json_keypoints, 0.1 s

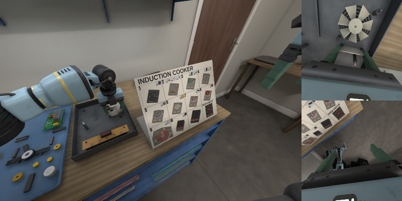R 402 -420 1155, 0 0 -100, 0 -100 0, 110. L 606 132 902, -1 1 -100, 35 -94 -1, 71. Base. Camera 205 -11 1299, 75 -10 -65, -13 -99 0
{"right": {"points": [402.0, -420.1, 1274.8, 402.1, -355.0, 1154.8, 402.0, -485.0, 1154.7]}, "left": {"points": [606.6, 130.4, 1022.4, 621.7, 89.0, 901.9, 590.0, 174.2, 903.0]}, "base": [0.0, 0.0, 0.000]}

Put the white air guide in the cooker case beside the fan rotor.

{"left": {"points": [606.6, 130.4, 1016.4, 619.9, 93.7, 896.0, 591.7, 169.6, 896.9]}}
